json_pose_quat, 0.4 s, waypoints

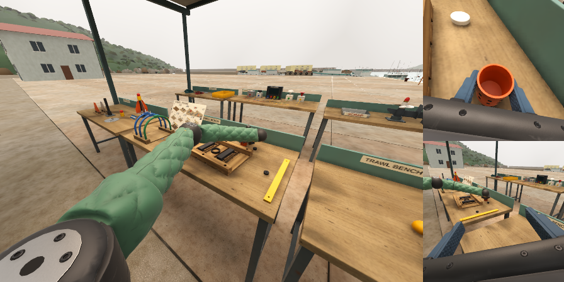R 581 -457 353, 57 82 -7, 80 -53 26, 110. L 1090 451 36, 42 71 -56, 86 -51 0, 51. Base. Head 37 26. Camera 134 52 540, 71 54 -45, 60 -80 -1
{"right": {"position": [0.581, -0.457, 0.353], "rotation": [0.234, -0.598, -0.422, -0.640], "gripper": 0.110}, "left": {"position": [1.090, 0.451, 0.036], "rotation": [0.232, -0.767, -0.437, -0.409], "gripper": 0.051}, "base": [0.000, 0.000, 0.000], "head": [0.641, 0.462]}

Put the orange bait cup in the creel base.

{"right": {"position": [0.581, -0.458, 0.353]}, "left": {"position": [1.066, 0.463, 0.086], "rotation": [0.231, -0.767, -0.437, -0.408], "gripper": 0.045}}
